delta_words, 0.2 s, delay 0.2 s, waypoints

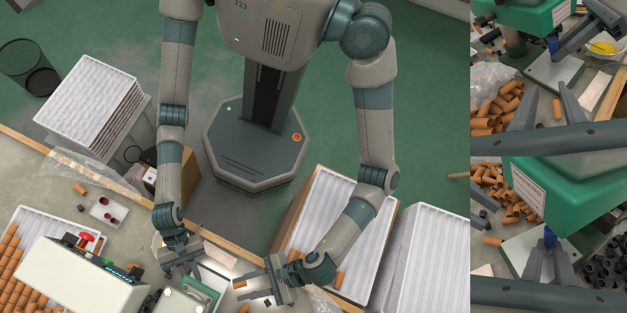R -106 1069 -39, 29 59 -76, -94 0 -35, 18. L 22 1047 -34, -78 59 -21, -26 0 96, 38. Base. Camera 1136, 1 94 34, 100 -1 0

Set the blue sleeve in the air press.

R right 5 down 12 near 20 tipaway 0 close 5 L right 0 tipaway 0 B500500500
